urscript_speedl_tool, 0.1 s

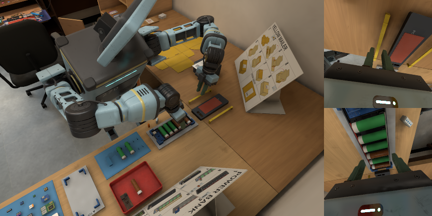R 44 748 551, 20 97 14, -57 -1 82, 77. L 177 749 738, -21 97 -13, 57 1 -82, 22. Base. Camera 802, -3 77 64, 100 4 0

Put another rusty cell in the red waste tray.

speedl(in_tool([0.005, 0.002, 0.039, 0.00, 0.00, 0.00]), a=5) # right
rq_move(77) # right
speedl(in_tool([0.000, 0.000, 0.000, 0.00, 0.00, 0.00]), a=5) # left
rq_move(204) # left
set_base([0.000, 0.000, 0.00])
